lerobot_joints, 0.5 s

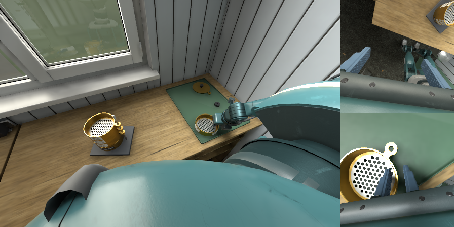R joints 76 91 -126 118 -150 43 92, 300 -459 832, 32 -19 -93, -53 -85 -1, 26. L joints 144 68 -110 105 -62 114 -140, 355 349 1277, 0 0 -100, 0 -100 0, 110. Torso joints 474. Base. Head -31 51. Camera 95 -39 1397, 55 -32 -77, -51 -86 0
{"right_j1.pos": 76.1, "right_j2.pos": 91.5, "right_j3.pos": -126.2, "right_j4.pos": 118.4, "right_j5.pos": -149.9, "right_j6.pos": 43.3, "right_j7.pos": 92.4, "right_grip.pos": 24, "left_j1.pos": 143.8, "left_j2.pos": 67.6, "left_j3.pos": -109.8, "left_j4.pos": 105.0, "left_j5.pos": -62.2, "left_j6.pos": 113.9, "left_j7.pos": -140.2, "left_grip.pos": 100, "t1.pos": 474.4, "forward.pos": 0.0, "left.pos": 0.0, "turn_left.pos": 0.0, "pan.pos": -30.6, "tilt.pos": 50.5}

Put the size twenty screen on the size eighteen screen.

{"right_j1.pos": 76.1, "right_j2.pos": 91.5, "right_j3.pos": -126.2, "right_j4.pos": 118.4, "right_j5.pos": -149.9, "right_j6.pos": 43.2, "right_j7.pos": 92.4, "right_grip.pos": 0, "left_j1.pos": 143.8, "left_j2.pos": 67.6, "left_j3.pos": -109.8, "left_j4.pos": 105.0, "left_j5.pos": -62.2, "left_j6.pos": 113.9, "left_j7.pos": -140.2, "left_grip.pos": 100, "t1.pos": 474.4, "forward.pos": 0.1, "left.pos": 0.0, "turn_left.pos": 0.0, "pan.pos": -30.5, "tilt.pos": 50.5}
